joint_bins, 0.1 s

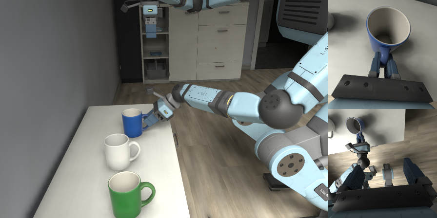R joints 74 34 -71 95 -102 101 -123, 626 -188 377, 0 0 -100, 0 -100 0, 94. L joints 38 3 -71 69 -12 -62 76, 650 -45 56, 76 0 -65, 0 -100 0, 14. Torso joints 70. Camera 647 842 508, -6 -91 -41, -100 7 -2

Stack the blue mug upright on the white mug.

128 128 128 128 128 128 128 255 129 131 130 136 131 123 124 0 128
